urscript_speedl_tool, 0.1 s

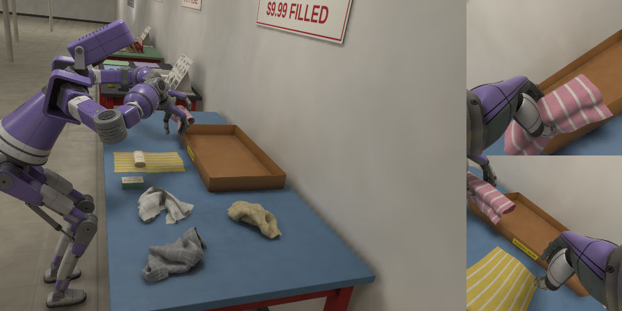R -190 523 1505, -4 100 6, 89 1 45, 39, tips 15 20 124, 21 74 126, 4 74 125, -13 74 122. L -198 532 1826, 26 97 5, -92 26 -30, 49, tips 16 -14 124, 21 -79 125, 4 -78 125, -13 -78 122. Base. Camera 694, 5 37 93, 99 -12 0

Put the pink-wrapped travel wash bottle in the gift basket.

speedl(in_tool([0.000, 0.000, 0.000, 0.00, 0.00, 0.00]), a=5) # right
rq_move(151) # right
set_thumb([0.000, 0.000, 0.000]) # right
set_index([0.000, 0.000, 0.000]) # right
set_middle([0.000, 0.000, 0.000]) # right
set_ring([0.000, 0.000, 0.000]) # right
speedl(in_tool([0.000, 0.000, 0.000, 0.00, 0.00, 0.00]), a=5) # left
rq_move(164) # left
set_thumb([0.000, 0.000, 0.000]) # left
set_index([0.000, 0.000, 0.000]) # left
set_middle([0.000, 0.000, 0.000]) # left
set_ring([0.000, 0.000, 0.000]) # left
set_base([0.042, -0.012, -0.01])
